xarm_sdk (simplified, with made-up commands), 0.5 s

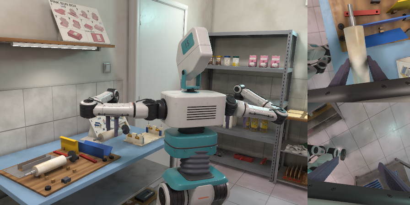R 220 -439 172, 0 0 -100, 0 -100 0, 128. L 356 388 136, -1 0 -100, 79 61 -1, 53. Base. Camera -1148 631 635, 93 -32 -19, -32 -95 3
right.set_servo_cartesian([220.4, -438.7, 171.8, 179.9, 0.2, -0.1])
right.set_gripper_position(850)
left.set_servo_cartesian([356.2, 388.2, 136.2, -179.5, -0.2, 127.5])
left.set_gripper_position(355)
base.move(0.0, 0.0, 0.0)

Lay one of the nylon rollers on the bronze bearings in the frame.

right.set_servo_cartesian([220.1, -439.2, 171.5, 180.0, 0.2, -0.1])
left.set_servo_cartesian([446.5, 294.1, 146.1, -180.2, 0.0, 126.7])
left.set_gripper_position(288)
base.move(0.3, 0.0, 0.0)
